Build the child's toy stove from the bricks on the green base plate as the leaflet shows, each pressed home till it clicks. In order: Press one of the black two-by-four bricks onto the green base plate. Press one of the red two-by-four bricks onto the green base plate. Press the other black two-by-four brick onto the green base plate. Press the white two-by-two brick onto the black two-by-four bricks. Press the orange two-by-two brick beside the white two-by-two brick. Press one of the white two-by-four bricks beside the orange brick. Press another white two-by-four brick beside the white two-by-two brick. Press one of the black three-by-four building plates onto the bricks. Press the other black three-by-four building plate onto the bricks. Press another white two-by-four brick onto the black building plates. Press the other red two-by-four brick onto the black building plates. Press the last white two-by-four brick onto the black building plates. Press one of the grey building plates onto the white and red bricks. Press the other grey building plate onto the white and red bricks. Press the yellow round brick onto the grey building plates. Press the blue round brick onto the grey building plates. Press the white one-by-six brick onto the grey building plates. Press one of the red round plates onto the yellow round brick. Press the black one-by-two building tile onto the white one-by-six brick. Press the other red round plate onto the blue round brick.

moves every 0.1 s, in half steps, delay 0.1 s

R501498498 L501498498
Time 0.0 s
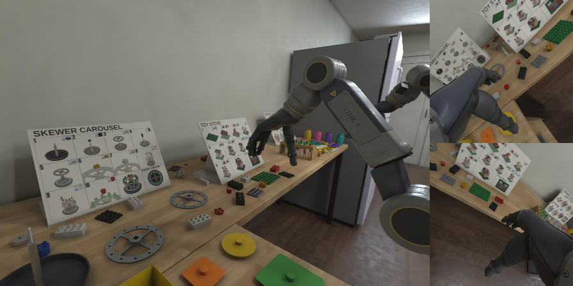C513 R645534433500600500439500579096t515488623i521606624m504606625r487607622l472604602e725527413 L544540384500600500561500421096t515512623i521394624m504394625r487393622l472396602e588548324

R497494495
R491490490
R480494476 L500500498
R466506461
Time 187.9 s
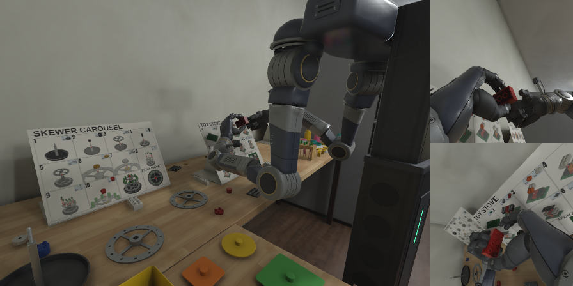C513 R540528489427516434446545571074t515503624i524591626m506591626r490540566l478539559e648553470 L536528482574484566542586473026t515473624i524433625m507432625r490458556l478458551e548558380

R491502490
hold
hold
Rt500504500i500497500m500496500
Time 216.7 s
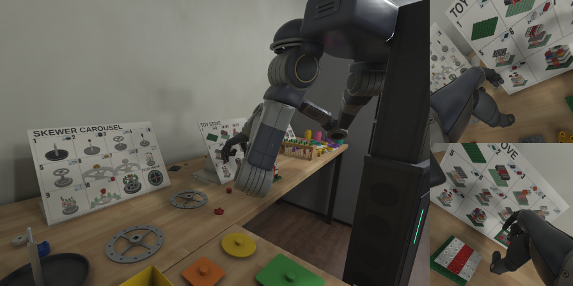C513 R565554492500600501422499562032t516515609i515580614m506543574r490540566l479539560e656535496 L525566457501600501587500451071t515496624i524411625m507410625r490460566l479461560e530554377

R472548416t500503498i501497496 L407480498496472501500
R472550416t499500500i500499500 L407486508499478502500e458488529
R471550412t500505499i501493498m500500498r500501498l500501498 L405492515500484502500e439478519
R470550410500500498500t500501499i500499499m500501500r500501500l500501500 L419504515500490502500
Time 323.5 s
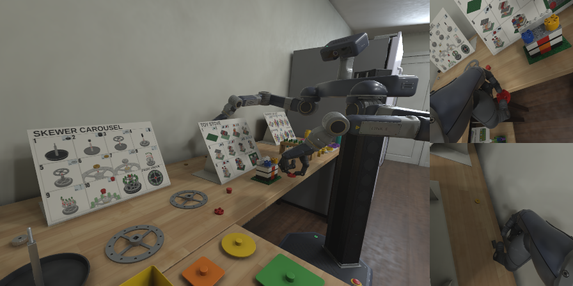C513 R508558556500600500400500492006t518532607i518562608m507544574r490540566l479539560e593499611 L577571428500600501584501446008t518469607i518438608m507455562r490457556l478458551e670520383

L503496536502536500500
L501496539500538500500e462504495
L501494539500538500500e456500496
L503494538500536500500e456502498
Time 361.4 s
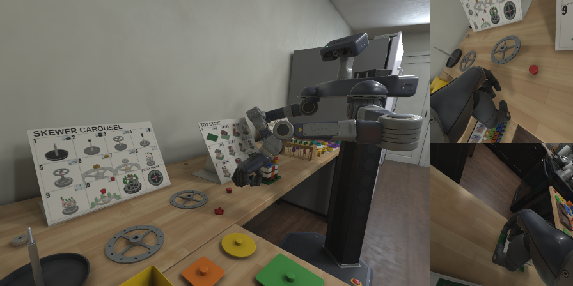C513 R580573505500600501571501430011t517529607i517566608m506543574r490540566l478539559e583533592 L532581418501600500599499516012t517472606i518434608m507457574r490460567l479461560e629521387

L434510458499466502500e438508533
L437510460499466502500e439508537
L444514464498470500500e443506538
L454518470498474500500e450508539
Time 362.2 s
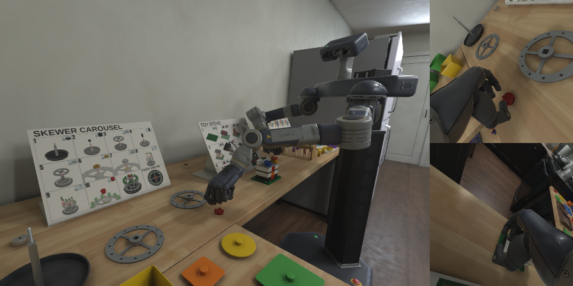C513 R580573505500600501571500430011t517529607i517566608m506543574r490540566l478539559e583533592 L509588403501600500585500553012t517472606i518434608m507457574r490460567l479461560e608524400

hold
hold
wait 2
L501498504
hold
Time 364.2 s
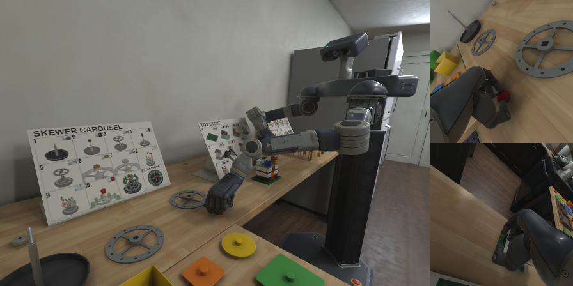C513 R580573505500600501571500430011t517529607i517566608m506543574r490540566l478539559e583533592 L509595403500600501585500553012t517472606i518434608m507457574r490460567l479461560e608528401

Li500505500
Lt500501500i500501499
Lt501499499i501504498m500500499r500500499l500500499
Lt500496497i501506496m500500497r500500497l500500497
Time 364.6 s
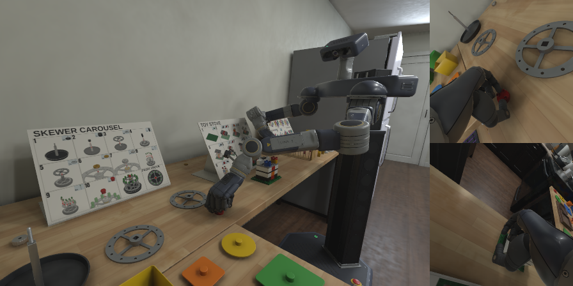C513 R580573505500600501571500430011t517529607i517566608m506543574r490540566l478539559e583533592 L509595403500600501585500553008t517469607i518437608m507457574r490460567l479461560e608528401

Lt501493497i502507497
Li501507497m500500497r500500497
Lt500492497i501508497m500500497r500500497l501500498
Lm500500497r500500497l501499498
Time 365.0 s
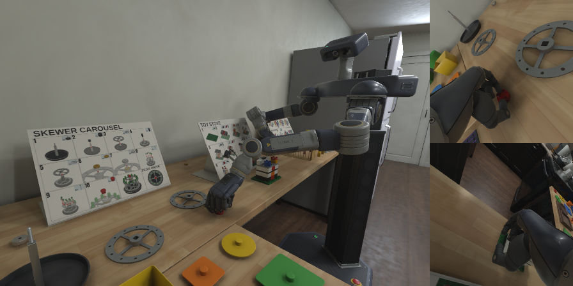C513 R580573505500600501571500430011t517529607i517566608m506543574r490540566l478539559e583533592 L509595403500600501585500553007t518469606i518438608m507457571r490460563l479461557e608528401

Li502509496m500500497r500500497l501499498
Lm500500497r500500497l500500498
hold
L502494501t501492496m500500497r500499497l500500498
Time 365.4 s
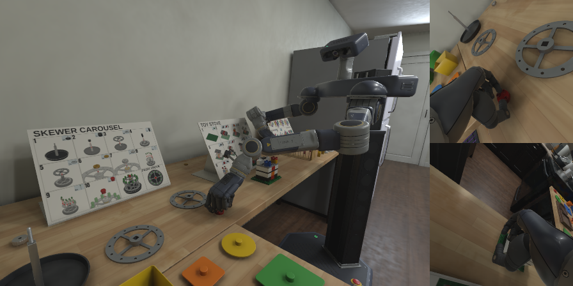C513 R580573505500600501571500430011t517529607i517566608m506543574r490540566l478539559e583533592 L509595403500600501585500553007t518469607i518438608m507457567r491460560l479460554e608528401

L502486501
L503476503
L506470507500504500500m500499498r499499499l500499499
L514468517500510500500
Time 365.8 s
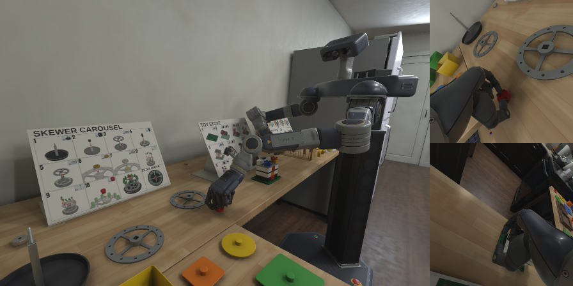C513 R580573505500600501571500430011t517529607i517566608m506543574r490540566l478539559e583533592 L509591403500600501585500553007t518469607i518438608m507457564r491459557l479460552e609527400

L525466529500518500500e518484481
L534466539500526502500m500499499r500499499l500499499e529482475
L543470549500532502500
L548474556500536500500
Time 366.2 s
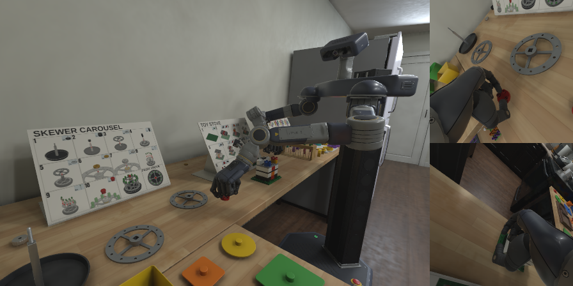C513 R581573505500600501571500430011t517529607i517566608m506543574r490540566l478539559e583533592 L515585410499600500592501539008t518469607i518438608m507455563r490458556l478458551e614523396

L549476560500536500500
L552478562502536500500e532490480
L554476563502536500500
L555476565502536500500
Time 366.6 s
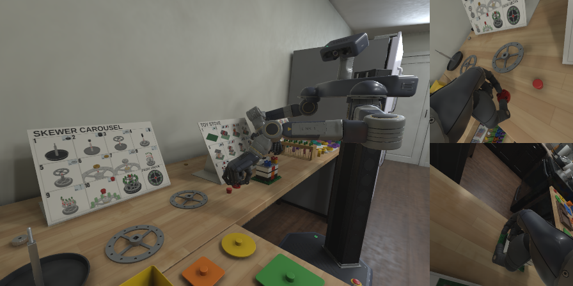C513 R580573505500600501571500430011t517529607i517566608m506543574r490540566l478539559e583533592 L526580423499600501599501512008t518469607i518438608m507455562r490458556l478458551e623522390

L555476565502538500500
L555476567500538500500
L555476567500536500500e515486492
L555476567502536500500
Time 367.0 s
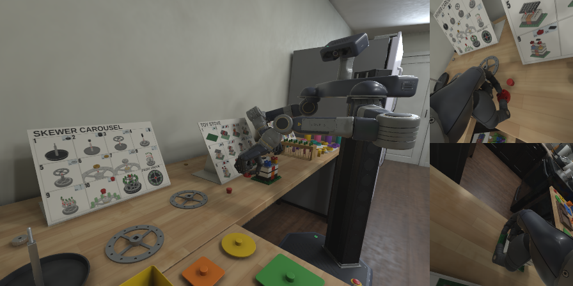C513 R581573505500600501571500430011t517529607i517566608m506543574r490540566l478539559e583533592 L538574438499600501599501483008t518469607i518438608m507455562r490458556l478458551e629521387

L557476566502536500500
L558474568502536500500
L555474567501536498500
L555478567501536498500e492486502
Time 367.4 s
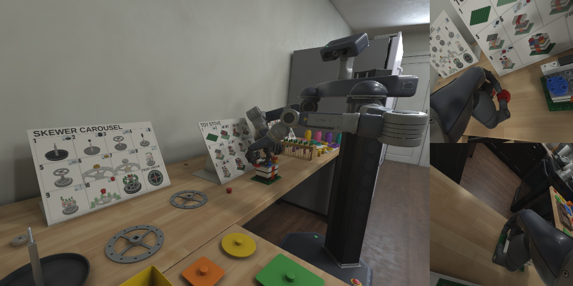C513 R581573505500600501571500430011t517529607i517566608m506543574r490540566l478539559e583533592 L551569453499600502590502456008t518469607i518438608m507455562r490458556l478458551e632519386

L555478567502536500500
L552482562500534500500
L546490553500530500500
L534500539502522500500
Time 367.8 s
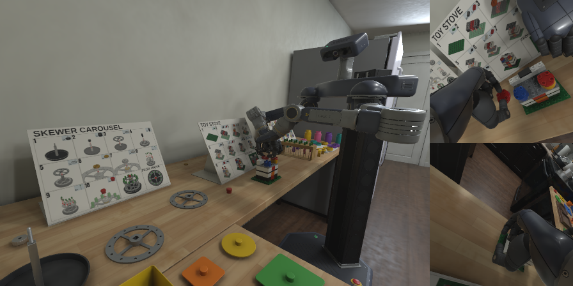C513 R580573505500600501571500430011t517529607i517566608m506543574r490540566l478539559e583533592 L562565466500600502575501434008t518469607i518438608m507455562r490458556l478458551e630517386

L520508524502512500500
L509510512500506500500
L505506505
hold
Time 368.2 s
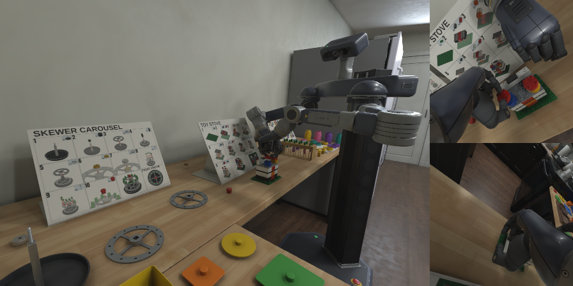C513 R580573505500600501571500430011t517529607i517566608m506543574r490540566l478539559e583533592 L566567471500600503569502428008t518469607i518438608m507455562r490458556l478458551e629518387

hold
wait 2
L499510502498498499500
L499520502495498497500
L500514502497498497500
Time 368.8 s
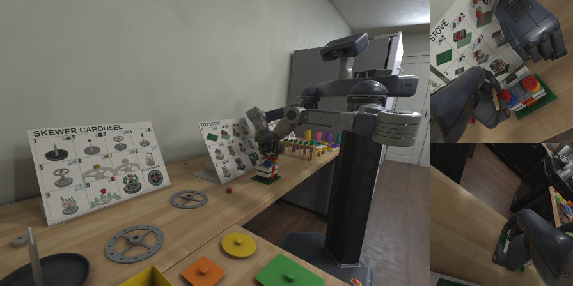C513 R581573505500600501571500430011t517529607i517566608m506543574r490540566l478539559e583533592 L566568471501600502569501428008t518469607i518438608m507455562r490458556l478458551e628519387

L500506500
L502504500
L502504501
L502508501
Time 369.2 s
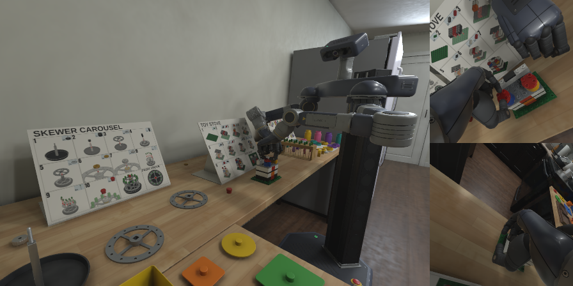C513 R580573505500600501571500430011t517529607i517566608m506543574r490540566l478539559e583533592 L565570471502600501570499429008t518469607i518438608m507455562r490458556l478458551e627519388

L502514501e498500500
L502518501
L502518501
L502516501495500497500
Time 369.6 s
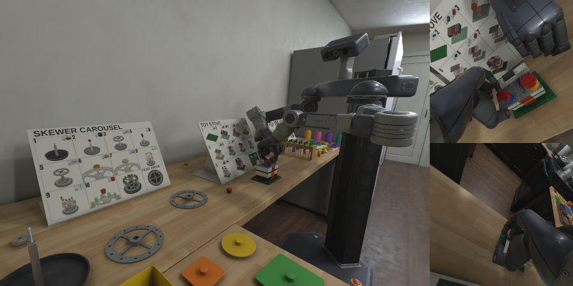C513 R581573505500600501571501430011t517529607i517566608m506543574r490540566l478539559e583533592 L566571471502600501570500429008t518469606i518438608m507455562r490458556l478458551e627519388

L502516501492500494500
hold
hold
hold
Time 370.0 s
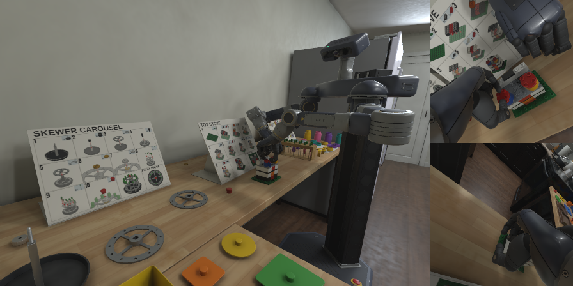C513 R581573505500600501571501430011t517529607i517566608m506543574r490540566l478539559e583533592 L565571471504600499570497429009t518469606i518438607m507455562r490458556l478458551e625518388

L502508501
L502500501500500500500t500494498i501507498r500499500
Lt500498499i500502499
Lt500501499i500499499r500501500
Lt500503500i500497499r500501500
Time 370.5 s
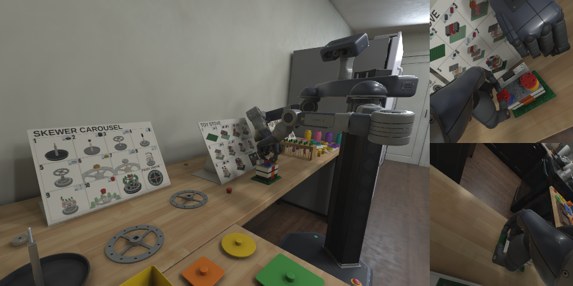C513 R580573505500600501571500430011t517529607i517566608m506543574r490540566l478539559e583533592 L565571471504600499570497429008t518469606i518438607m507455562r490457556l478458551e626518388

L500500502i500497500
hold
L502496501t500501500
L502486501
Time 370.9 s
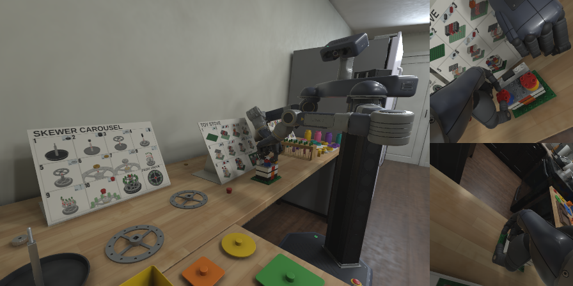C513 R580573505500600501571500430011t517529607i517566608m506543574r490540566l478539559e583533592 L565571471504600499570497429012t518472606i518435606m507455562r490458556l478458551e626518388

L502478500m500501503r500501502l500501501
L502484501i499499501m500501506r500501506l501503503
L502494501t499500500l500501504
Lm500500506l500501503
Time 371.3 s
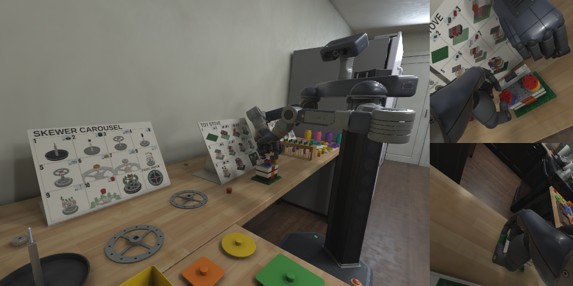C513 R580573505500600501571500430011t517529607i517566608m506543574r490540566l478539559e583533592 L565568471504600499570497429013t518473606i518434607m507456565r490459558l478459552e626517388

Li500499500m500500506r500500502
R502498501 L502496500r500500502l500500503
R503492505 L502484500
R505484511 L501472496m499500501r500500502
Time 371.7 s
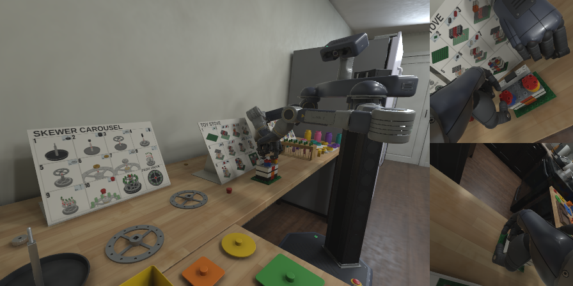C513 R581573505500600501571500430011t517529607i517566608m506543574r490540566l478539559e583533592 L565568471504600499570497429013t517473606i517433608m507456573r490460563l478460556e626517388

R509488522 L500474482r500500502l500500502
R517496537498500500500 L500484467t499505500i499496500e524496490
R525502554 L499496445500500502500t498510501i498488501r500500502e545504483
R528506567 L498508424t498515510i498480514l501501501e557516482
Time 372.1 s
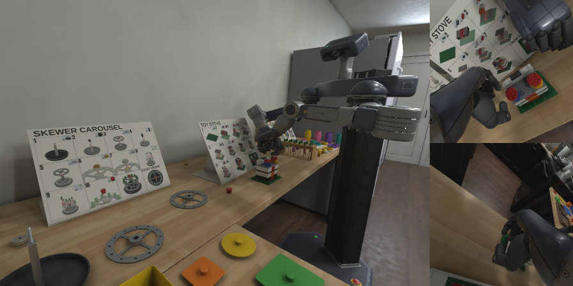C513 R582571510500600500571500430011t517529607i517566608m506543574r490540566l478539559e585533596 L565563467504600499570497429015t517474606i517432608m506456574r490460565l478460559e629515387

R529508569 L497514410500500502500t499517516i499484517e562528485
R525508562 L496514404501500504500t501515516e561526489
R519506545 L495514409t502509509i500497505e552524494
R513504530500498500500 L497514418t501503503i500498501e538520497
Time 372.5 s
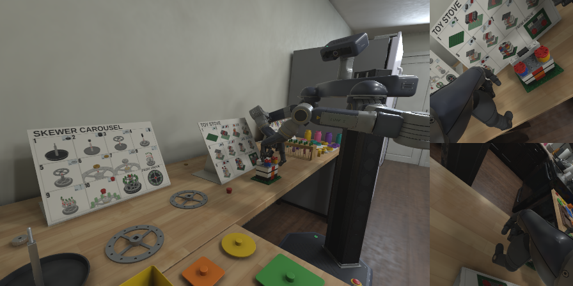C513 R588572524500600500571500430011t517529607i517566608m506543574r490540566l478539559e595536609 L564566447501600500570499429045t515493621i515412624m506456574r490460566l479461560e643520383

R508502515 L498510439t500501500e526512498
L499504461500500502500t499500500e513508501
L500502484t499501500
Lt499500500
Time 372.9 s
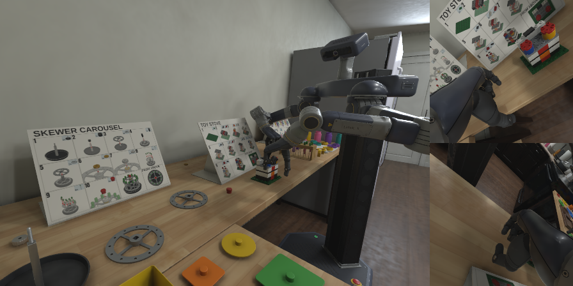C513 R590573528500600499572500430011t517529607i517566608m506543574r490540566l478539559e599537612 L563568433500600500570500429049t516496624i515410625m506456574r490460566l479461560e650523383

hold
L502498501
hold
hold
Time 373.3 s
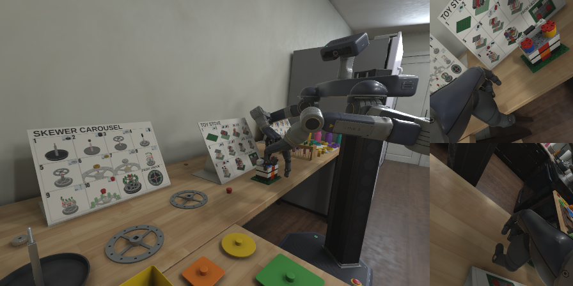C513 R590573528500600500572500431011t517529607i517566608m506543574r490540566l478539559e599537612 L563568433500600500570500429049t515496624i515410625m506456574r490460566l479461560e651524383

hold
hold
hold
hold
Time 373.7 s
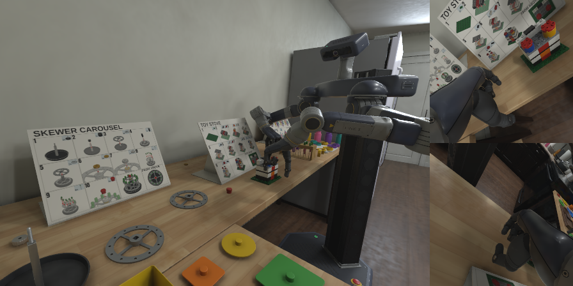C513 R590573528500600500572500430011t517529607i517566608m506543574r490540566l478539559e598537612 L563568433500600500570500429049t515496624i515410625m506456574r490460566l479461560e651524383

done
